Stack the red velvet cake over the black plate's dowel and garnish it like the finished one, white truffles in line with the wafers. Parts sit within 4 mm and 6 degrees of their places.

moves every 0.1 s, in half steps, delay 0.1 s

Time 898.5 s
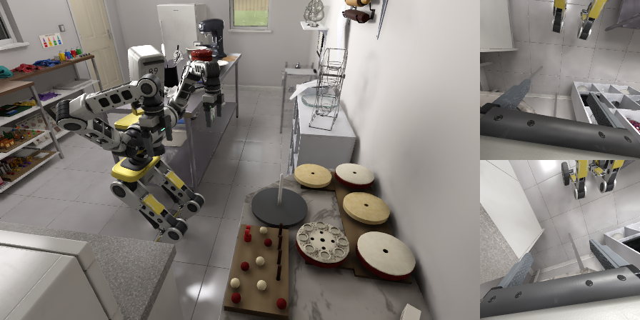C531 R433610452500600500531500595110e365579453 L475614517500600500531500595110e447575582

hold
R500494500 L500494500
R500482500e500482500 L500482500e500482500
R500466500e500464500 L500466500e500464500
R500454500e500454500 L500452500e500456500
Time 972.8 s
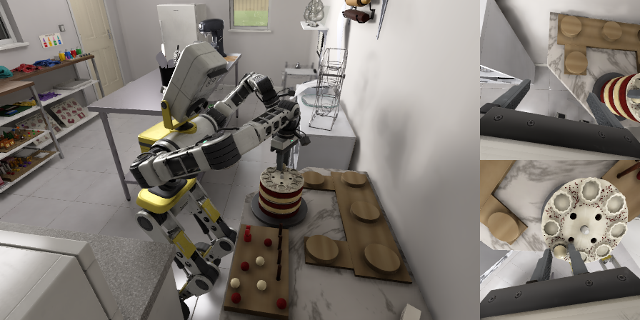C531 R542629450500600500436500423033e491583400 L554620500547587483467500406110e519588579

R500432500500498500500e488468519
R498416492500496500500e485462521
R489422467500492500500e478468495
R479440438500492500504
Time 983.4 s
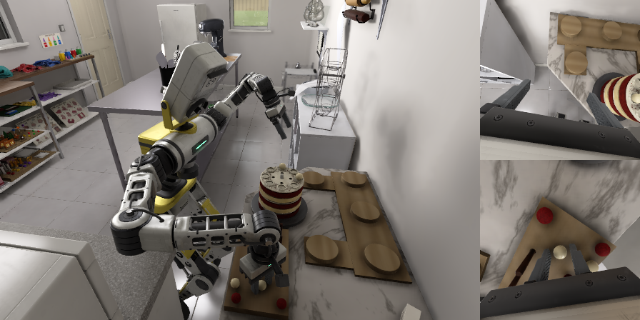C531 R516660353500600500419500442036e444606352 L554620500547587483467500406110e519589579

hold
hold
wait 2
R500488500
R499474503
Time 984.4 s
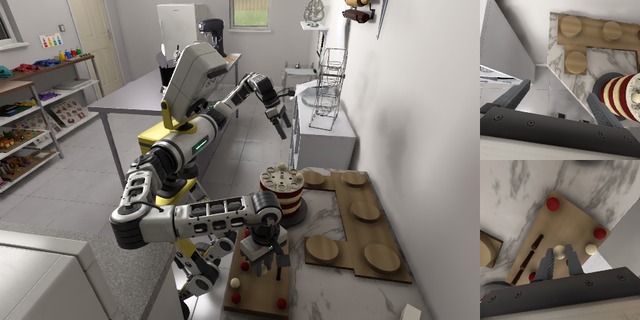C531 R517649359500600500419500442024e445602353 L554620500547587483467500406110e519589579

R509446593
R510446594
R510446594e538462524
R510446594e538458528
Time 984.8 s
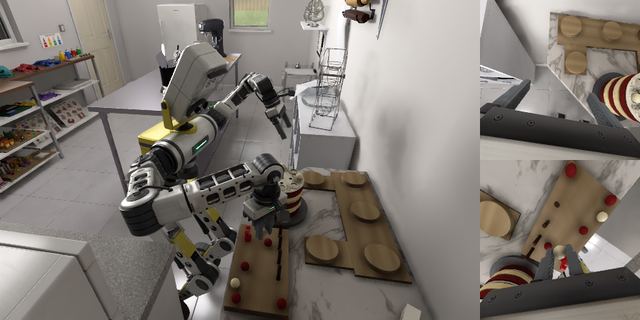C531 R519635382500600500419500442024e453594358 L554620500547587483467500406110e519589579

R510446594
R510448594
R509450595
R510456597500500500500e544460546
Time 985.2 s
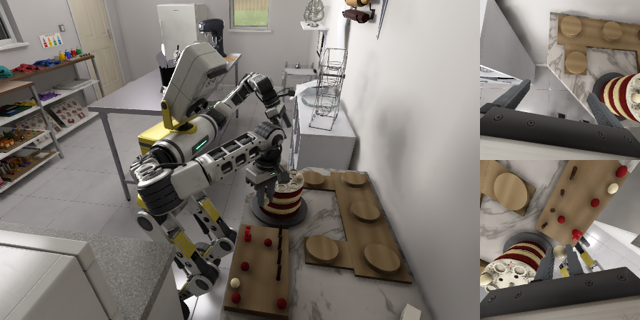C531 R521624403500600500419500442024e462586365 L554620500547587483467500406110e519589579

R512466600e546462552
R512476605e548468555
R511492606e549476557
R510506601e546482556
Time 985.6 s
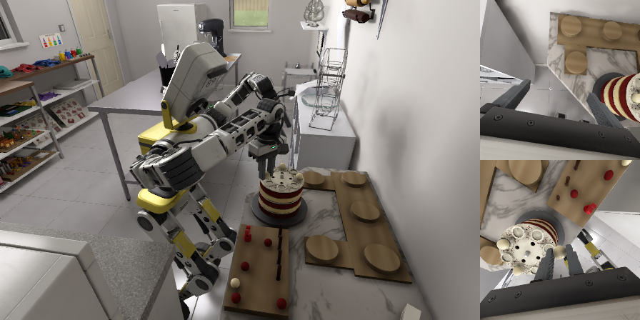C531 R524619425500600499419500442024e472578377 L554620501547587483467500406110e519588579

R509532581
R506554557
R502552527
R502536508
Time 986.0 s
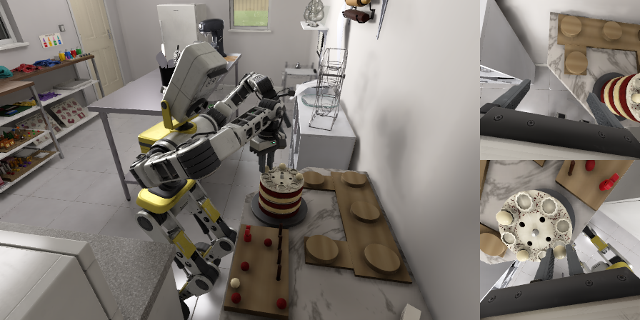C531 R525627438500600499419500442024e479580383 L554620500547587483467500406110e519588579

R500522500
R499514498
hold
hold
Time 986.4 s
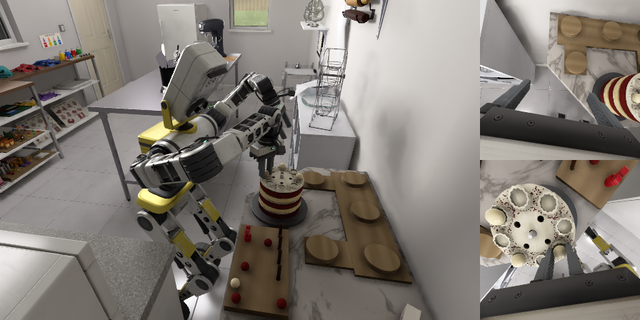C531 R525631438500600500419500442024e480581383 L554620501547587483467500406110e519588579

hold
R502500499500500500509
hold
hold
hold
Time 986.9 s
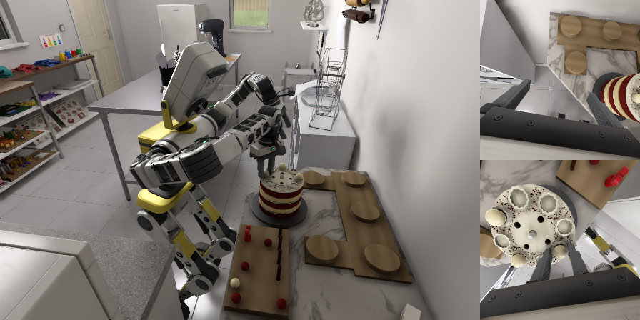C531 R525631438500600500419500442033e480582382 L554620501547587483467500406110e519588579

R500490500
R500472500
R500446500e491472512
R499422498e487464517
R492426479e480472503
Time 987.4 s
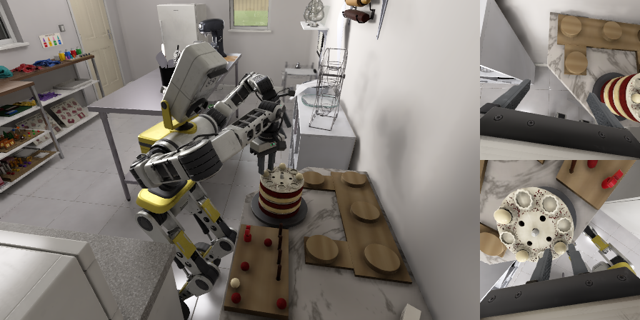C531 R525622438500600500419500442033e478577385 L554620500547587483467500406110e519588579

R481456446e466492471
R475494420500502500504e458510446
R472524412e453526435
R474540411e451534434
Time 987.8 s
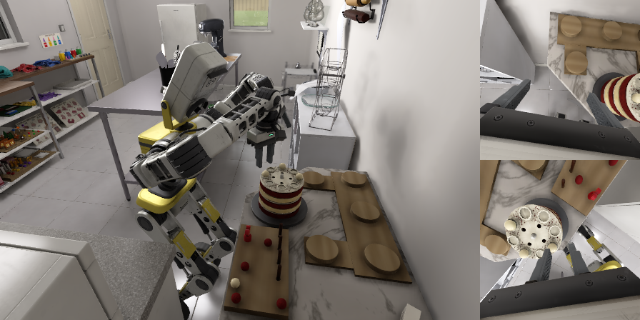C531 R522615428500600500418500442037e472576379 L554620500547587483467500406110e519589579

R474544411e447536439
R471544410e445538444
R471544410e444540450
R471544410e442540455
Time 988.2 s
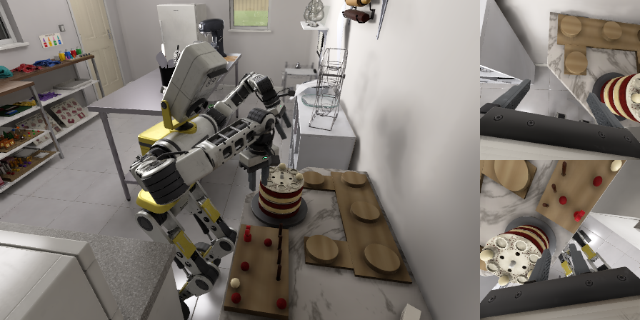C531 R516623409500600500418500443037e460584365 L554620500547587483467500406110e519588579

R472544412e441540461
R472544412e440538466
R472544412e441536473
R472542412
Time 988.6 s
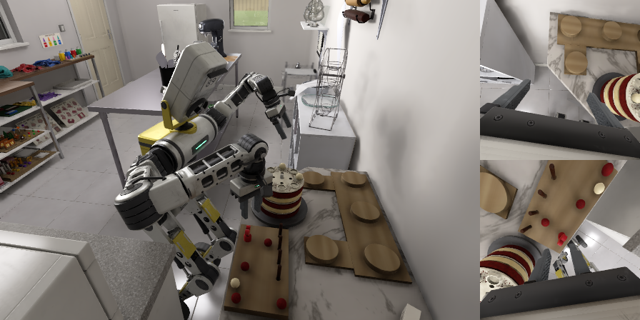C531 R510633389500600500418500443037e447593356 L554620500547587483467500406110e519589579

R471542410
R471542410
R472544412
R475540417
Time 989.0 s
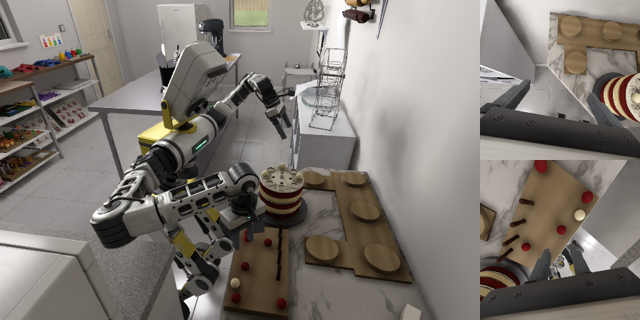C531 R503644367500600500418500442037e432603351 L554620500547587483467500406110e519588579

R477534427
R483524449
R493512476
hold
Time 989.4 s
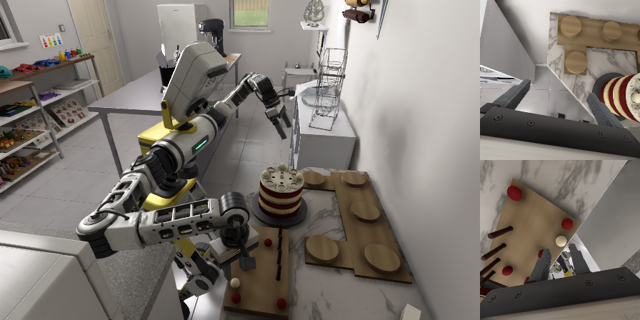C531 R498650354500600500418500443037e427606351 L554620500547587483467500406110e519588579

hold
hold
hold
R501516502
R501532502e500502500
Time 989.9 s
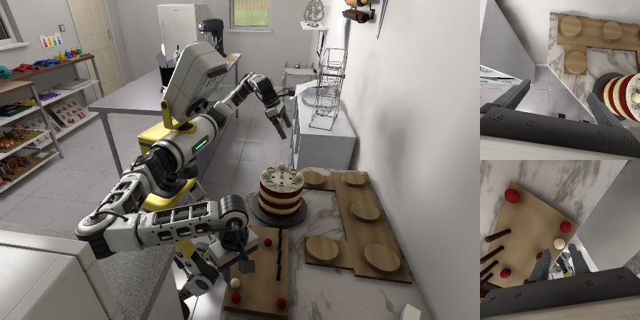C531 R498650354500600500418500443037e427606351 L554620500547587483467500406110e519588579

R499540503e500502500
R498538501
R500530500
R500518500
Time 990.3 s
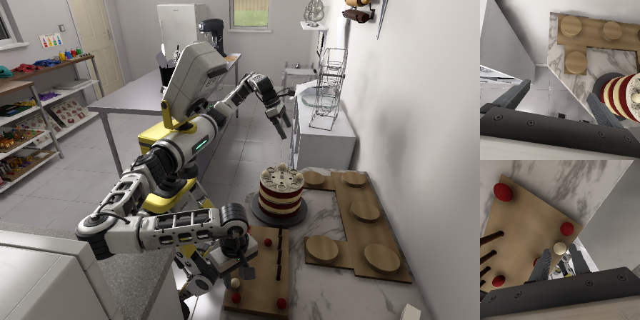C531 R498658354500600500418500442037e426607351 L554620501547587483467500406110e519588579

hold
hold
R500500500500500500486
hold
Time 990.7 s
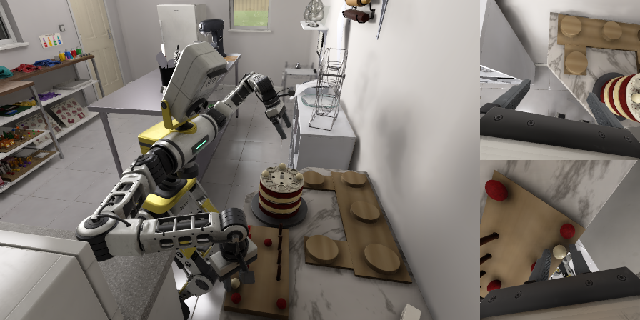C531 R498660354500600500418500443037e426608351 L554620500547587483467500406110e519588579

hold
hold
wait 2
R500488500
R501472502
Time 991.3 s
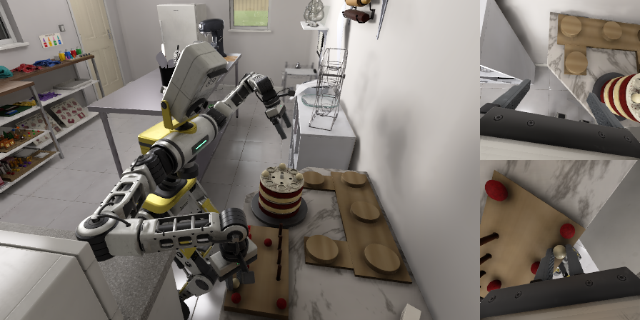C531 R498659354500600500418500443024e426608351 L554620500547587483467500406110e519588579

R508446509
R512426521
R523422542
R535432561
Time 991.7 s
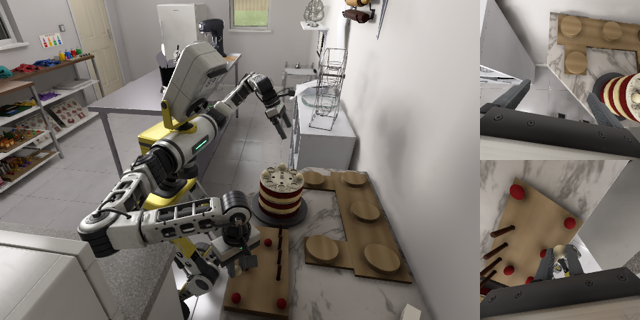C531 R500647357500600500418500443024e428605351 L554620500547587483467500406110e519588579

R542444573e557460512
R545450578e560458518
R545452578e565460522
R545452578e565464526
